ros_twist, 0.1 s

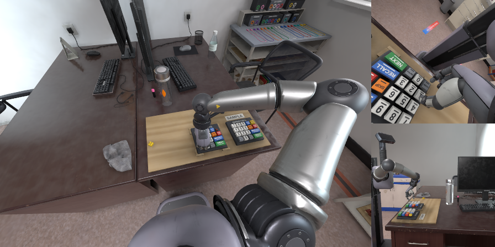R 342 -145 77, 27 -5 -96, -95 13 -28, 23, tips 13 15 105, 13 64 106, 5 37 62, -8 34 55. Base. Camera 120 -18 572, 56 -13 -82, -22 -97 0

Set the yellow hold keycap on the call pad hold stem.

twist: {linear: {x: 0.092, y: 0.277, z: -0.001}, angular: {x: 0.06, y: 0.10, z: -0.57}}
gripper: {position: 0.023}
thumb: {thumb_x: 0.000, thumb_y: 0.000, thumb_z: 0.000}
index: {index_x: 0.000, index_y: 0.000, index_z: 0.000}
middle: {middle_x: 0.000, middle_y: 0.000, middle_z: 0.000}
ring: {ring_x: 0.000, ring_y: 0.000, ring_z: 0.000}
cmd_vel: {linear: {x: 0.000, y: 0.000}, angular: {z: 0.00}}
